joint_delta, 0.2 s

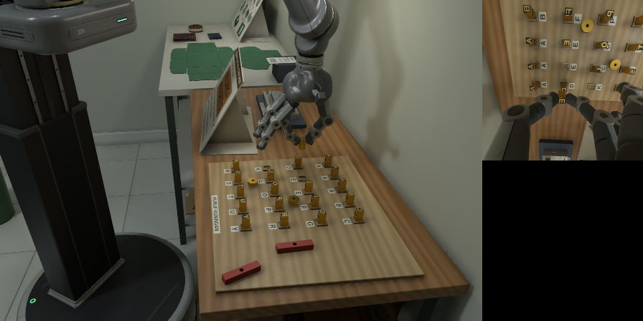R joints -38 57 -24 95 26 41 130, 598 194 923, 0 0 -100, -84 -54 0, 9, tips 0 -19 175, 30 106 171, 0 14 178, -30 106 171. Torso joints 934. Base. Camera 842 -622 1372, -38 76 -53, 89 45 0

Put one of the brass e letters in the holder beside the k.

R439497491504505506547491t500511496i500492505m500482493r500492505 B500500500
